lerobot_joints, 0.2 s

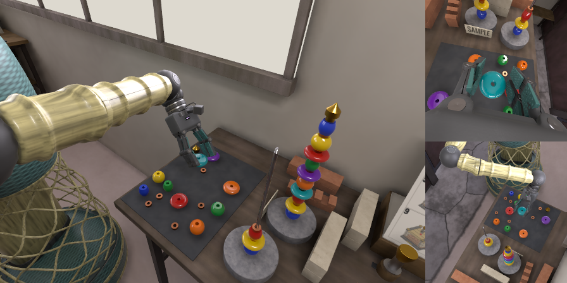R joints 106 6 76 105 68 98 -56, 703 155 142, 59 -29 -75, -44 -90 0, 53. Torso joints 557. Camera 895 -329 605, -24 75 -61, 94 33 3
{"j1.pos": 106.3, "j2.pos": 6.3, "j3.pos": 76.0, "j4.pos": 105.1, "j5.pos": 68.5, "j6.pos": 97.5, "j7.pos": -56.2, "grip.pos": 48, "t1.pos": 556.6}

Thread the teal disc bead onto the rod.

{"j1.pos": 109.5, "j2.pos": 7.0, "j3.pos": 78.6, "j4.pos": 104.5, "j5.pos": 71.7, "j6.pos": 99.0, "j7.pos": -58.8, "grip.pos": 44, "t1.pos": 557.4}
